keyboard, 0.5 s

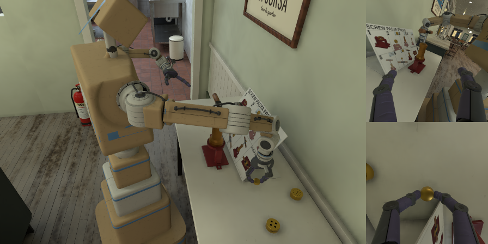R 327 827 672, 0 100 0, -100 0 2, 23, tips 0 -20 145, 0 20 146. L -25 630 1191, 44 18 -88, -82 -33 -47, 126, tips 0 75 146, 0 -74 147. Base. Camera 886, 0 60 80, 100 0 0

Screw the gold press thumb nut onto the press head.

R> a32 r111 w10 q23 x15
